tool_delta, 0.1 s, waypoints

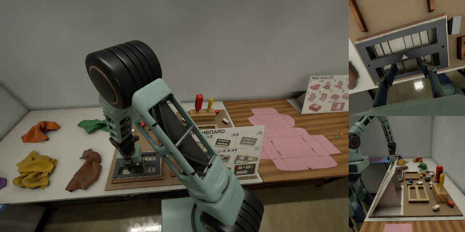R -205 710 284, 0 100 -1, 100 0 8, 69. Base. Camera 780, 0 73 69, 100 0 0

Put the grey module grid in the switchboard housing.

R503503501500501500492 B500500500
